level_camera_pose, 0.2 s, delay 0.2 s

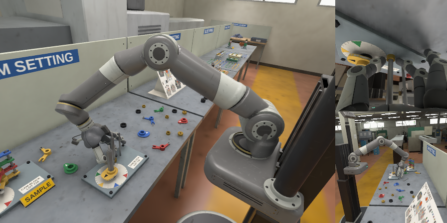R -193 591 593, 50 87 -1, 1 1 100, 25, tips 0 -26 176, 30 94 176, 0 22 178, -30 95 176. Base. Camera 1482, 4 50 87, 100 -9 0
R452648398550587499501501600025t500500500i500500500m500500500r500500500 B500500500

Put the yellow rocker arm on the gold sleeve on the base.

R452643398550587499501501600032t500498500i500522488m500504500r500522487
